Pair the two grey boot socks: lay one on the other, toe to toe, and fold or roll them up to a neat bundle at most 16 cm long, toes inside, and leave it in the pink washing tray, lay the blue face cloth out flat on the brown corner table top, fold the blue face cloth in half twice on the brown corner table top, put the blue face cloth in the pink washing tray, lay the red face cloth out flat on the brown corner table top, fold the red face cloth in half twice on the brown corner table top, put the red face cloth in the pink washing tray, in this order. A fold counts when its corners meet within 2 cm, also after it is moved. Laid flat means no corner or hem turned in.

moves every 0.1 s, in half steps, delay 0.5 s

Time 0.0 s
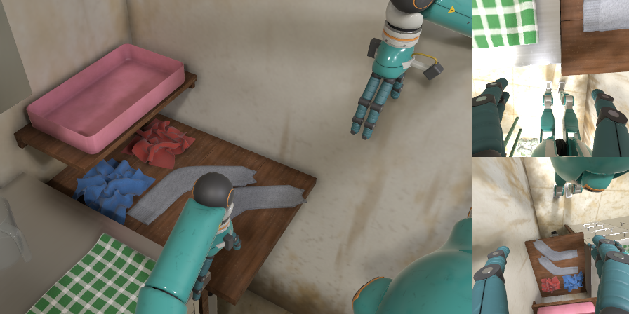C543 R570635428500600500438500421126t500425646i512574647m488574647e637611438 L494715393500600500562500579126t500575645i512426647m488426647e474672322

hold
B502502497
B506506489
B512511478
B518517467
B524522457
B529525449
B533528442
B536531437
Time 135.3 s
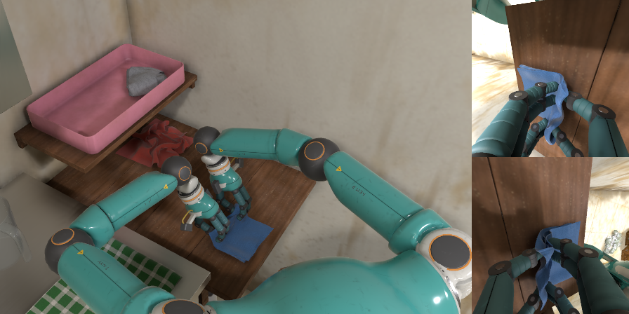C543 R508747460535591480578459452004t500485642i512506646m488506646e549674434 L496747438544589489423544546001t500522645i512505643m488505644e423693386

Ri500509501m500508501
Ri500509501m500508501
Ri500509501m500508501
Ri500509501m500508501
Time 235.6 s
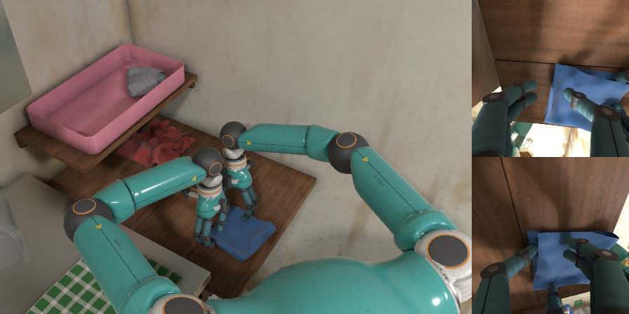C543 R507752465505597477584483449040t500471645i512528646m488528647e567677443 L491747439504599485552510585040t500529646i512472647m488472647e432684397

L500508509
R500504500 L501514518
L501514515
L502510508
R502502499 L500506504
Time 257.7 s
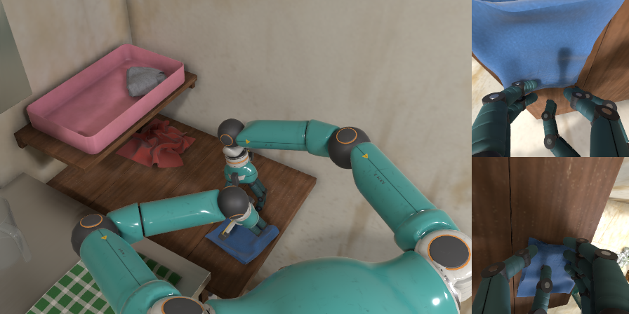C543 R514748467520597484592476468040t500471645i512528647m488528646e566673442 L514748452518585550424480562040t500529646i512472647m488472647e433695396

R499504503 L500502500
R497508504 L500504500
R496512502
R498512501
R500508500
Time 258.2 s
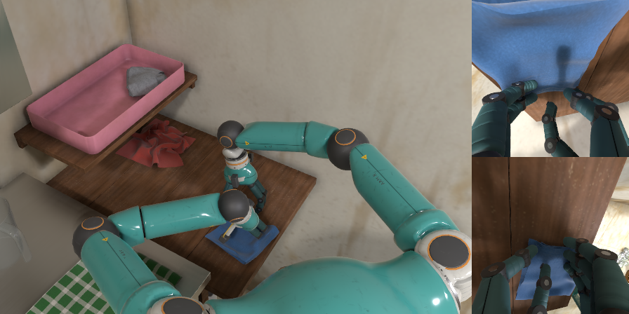C543 R514749467520597484592476468040t500471645i512528647m488528646e566674442 L514750452518585550424480562040t500529646i512472647m488472647e434696395

R500504500
L498502501
R502504499500500500500t500499501
Rt500498501
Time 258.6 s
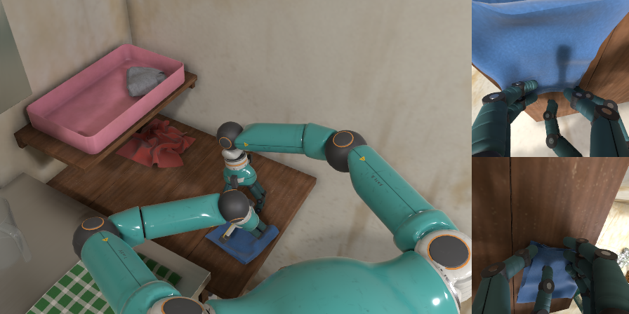C543 R514751468520597484592476468040t500471645i512528647m488528646e565675442 L514750452518585550424480562040t500529646i512472646m488472647e434696395

Li500499501
hold
hold
Rt500498501
R505504497
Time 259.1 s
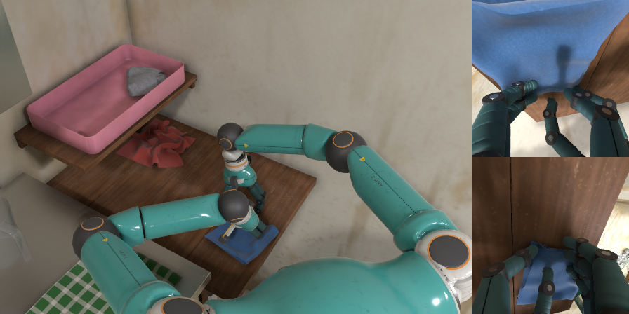C543 R513752468519597484592477468039t500472645i512528647m488528646e565675442 L514750452518585550424480562040t500529646i512472646m488472647e434696395

R506504494t500497501
R508504494
R508504494
R508502494 Li500498500
R508504494
R506504494
R507504496 L500500500
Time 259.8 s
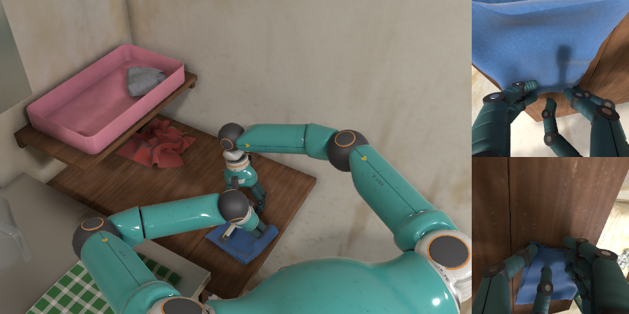C543 R514751467519597485592477468040t500471646i512528647m488528646e566675442 L514750452518585550424480562040t500529646i512472647m488472647e433696395

Rt500501500
hold
R502504499
hold
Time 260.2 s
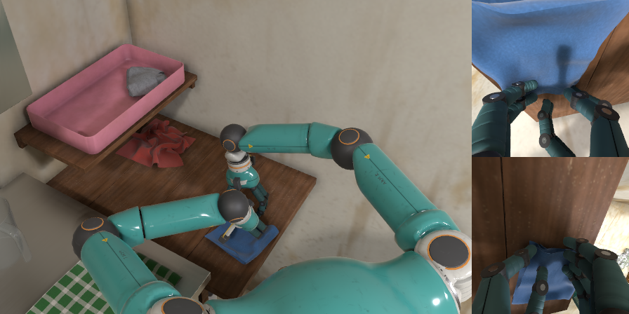C543 R515751466519597485592477468041t500470646i512528647m488528646e568674443 L514750452518585550424480562040t500529646i512472646m488472647e433696395

L501502502500506500500i500499501
L501502506498514496500
L501502506494520492500
L501504506490520490500
L499506507487516489500
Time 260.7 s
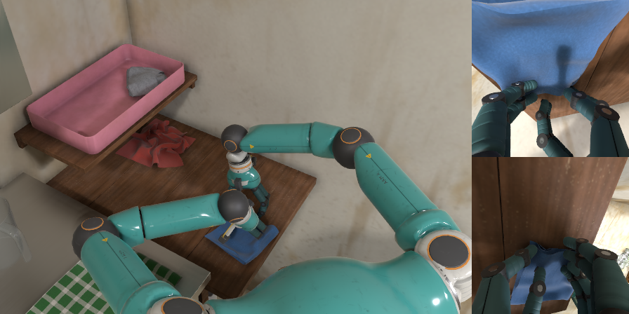C543 R516751466519597484592477468041t500470646i512528647m488528646e569674443 L514750452518585550424480562040t500529646i512472646m488472647e434696395

L498506505486510487500
L497506504487504489500
Rt500500499 L499506503488502491500
L499504503488500491500i500498500
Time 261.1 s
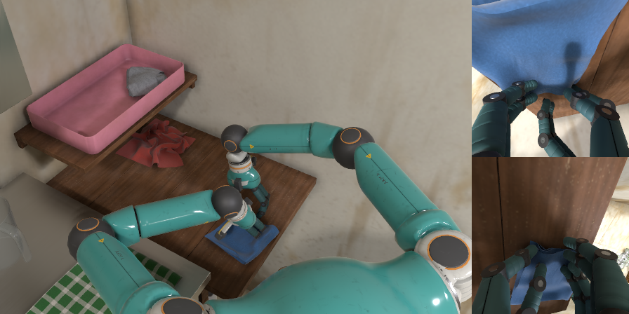C543 R516751466519597484592477468040t500471646i512528647m488528646e569674443 L514750453528586543432486572040t500529646i512472647m488472647e431695394

L499504503491500491500
L499504503494500492500
Rt500500501 L498504501494500494500i500498500
L500502500496500497500t500500499
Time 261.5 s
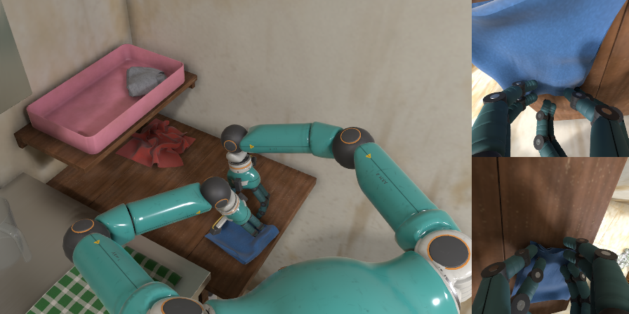C543 R516751466519597484592477468040t500471646i512528647m488528646e569674443 L514751453538587533435500576040t500529646i512473647m488472647e430695393

Rt500501501 L500502500
hold
Li500501500
hold
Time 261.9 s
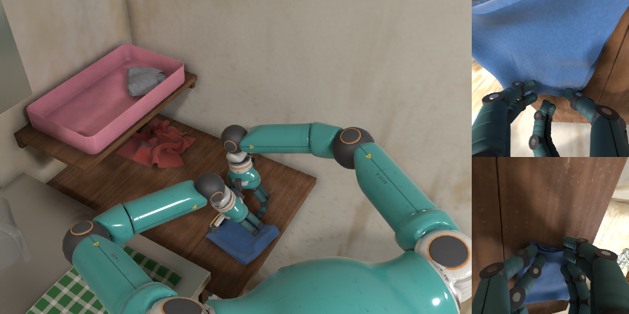C543 R516752466519597484592476468040t500471645i512528647m488528646e569674443 L514752454542586528435508576040t500529646i512472647m488472647e430696392

Rt500499500 L500502500497500499500
L500502500494500497500t500500501i500501500
L498500501492500493500
L498500501488500491500
Rt500499501 L498500501485500490500
L498500501484500488500e500502500
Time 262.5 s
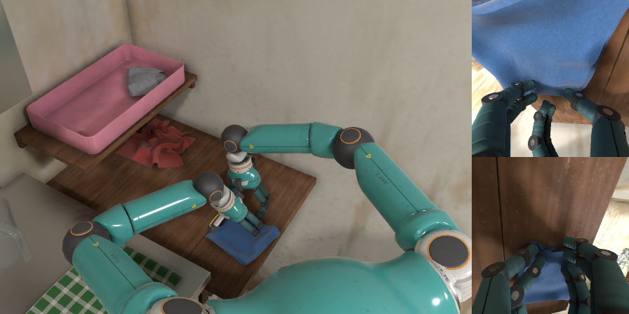C543 R516751466519597484592476468039t500472645i512528647m488528646e569674443 L514752454543586527435509575040t500529645i512471647m488472647e430696392

L498502501487500489500
hold
Rt500498500
Lt500501500
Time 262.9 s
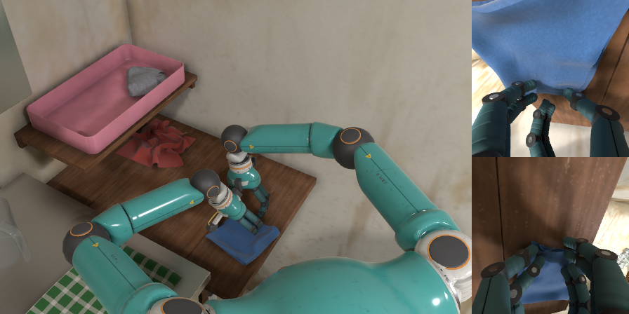C543 R516751465519597484592476468040t500471645i512528647m488528646e569674443 L514751454548585521436518575040t500529646i512472647m488472647e430697392

hold
R500502500 L502498495
R500500500 L500486487498500501500
R500494500 L495476478500500504500
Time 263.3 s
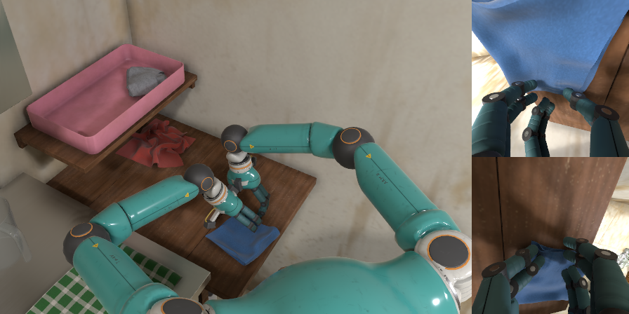C543 R516751465519597484592476468040t500471645i512528647m488528646e569674444 L514751454552584516437526573039t500529646i512472647m488472647e430697392

R501484502t500498501 L488474470502500508500
R503478501502504504500t500499500 L482480462501502511500
R504476500503508510500t500501500 L481484460499502512500
R506476499505510513500 L486488465500502509500
R506482499504508512500 L489492472499502507500
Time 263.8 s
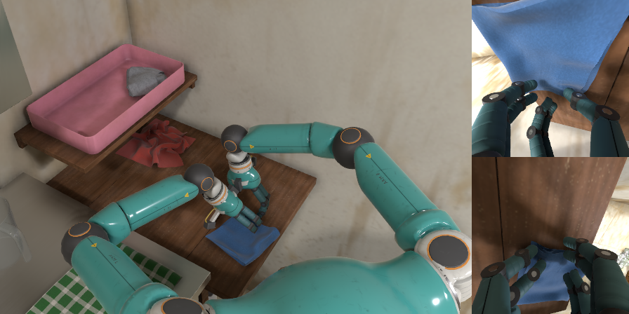C543 R516751465520597484592476468040t500471645i512528647m488528646e569674444 L513749452552584515437526573040t500529645i512472647m488472647e429696392

R503488501501506506500 L495496482500500504500
L498500492
R500500500500500500500 L499502498
hold
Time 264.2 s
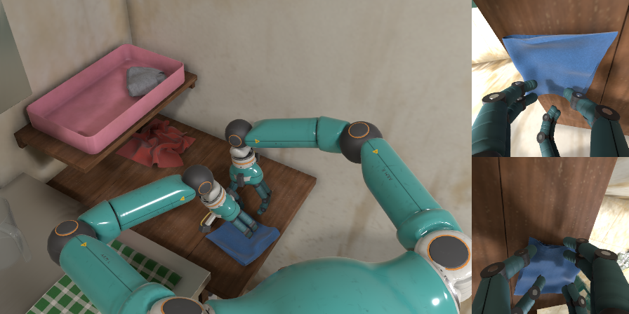C543 R517747466514598485591481464041t500470646i512528647m488528646e573671445 L510744444545588516435520574040t500529645i512472647m488472647e424691389

hold
hold
hold
R500502500
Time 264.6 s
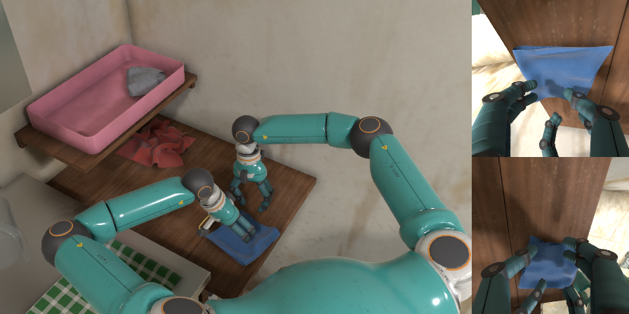C543 R517744466510599486591486461040t500471646i512528647m488528646e578668446 L508744441543589516435518574040t500529645i512472647m488472647e423689387

hold
R501502502
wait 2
R498502501499494498500 L506502506506494503500
R496502502499486494500 L514502513513486507500
R497502504497482490500 L518504517517482507500
R497502506497480490500 L520504521522478507500
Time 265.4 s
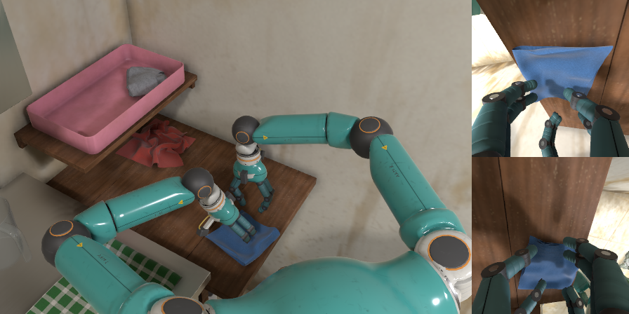C543 R517745466510599486591486461040t500471646i512528647m488528646e578668446 L508744441543589516435518574040t500529645i512472647m488472647e423689387

R497504506497478490500 L521504523523476508500
R496504505496478488500 L521504523523478508500
R496504505498480488500 L523504522522478507500e530516522
R497504506499480489500 L520506521522476507500
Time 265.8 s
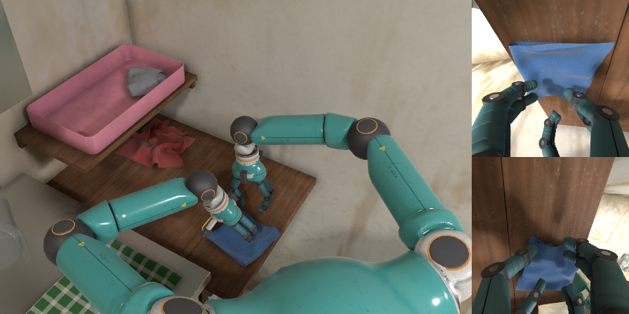C543 R517745466513598486592483466040t500471646i512528647m488528646e576669445 L510744442539589522431513571040t500529646i512472647m488472647e424689388

R498504505497480490500 L520506521520478507500
R497508504497482490500 L519510519519482506500
R499514503499488494500 L511516512512488505500
R498520501 L504520503
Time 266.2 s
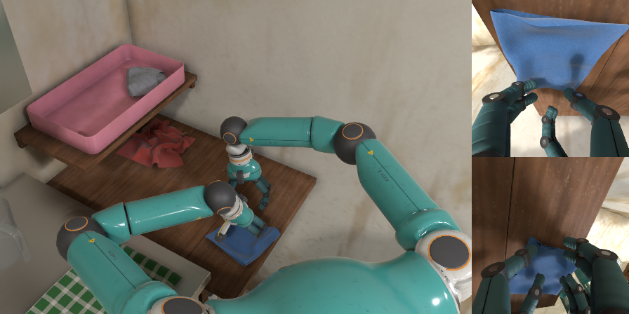C543 R516746467524596486595474483040t500471646i512528647m488528646e566671442 L515745448528585545419496558040t500529646i512472647m488472647e430693394

R500514500 L500514500
R500504500
hold
hold
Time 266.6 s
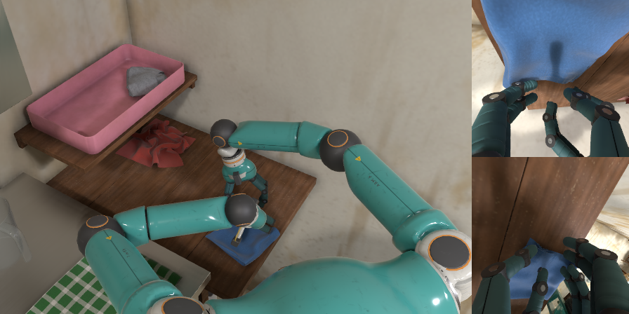C543 R516747469533594489594466497040t500471646i512528647m488528646e559674440 L519747453516579560411485544040t500529646i512472647m488472647e438699398

hold
hold
hold
R500498500
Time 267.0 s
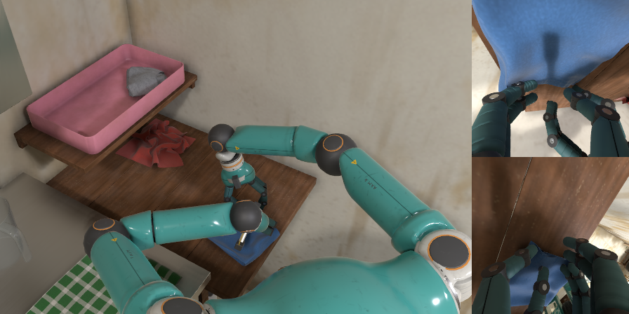C543 R516749469533594489594466498040t500471646i512528647m488528646e559675439 L519749453515578560411484543040t500529646i512472647m488472647e438700397

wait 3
R500504500 L500502500
R497508499 L500506500
R496510497
R497512499 L502504499
R499512498 L500504500
R499510498 L500504500
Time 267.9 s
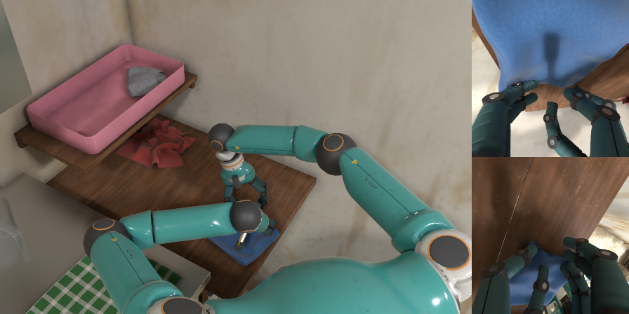C543 R516749469533594489594466498040t500471646i512528647m488528646e559675439 L519749453515578560411484543040t500529646i512472647m488472647e438700397

R502508499
R502504499 L500504500
Rt500497501
hold
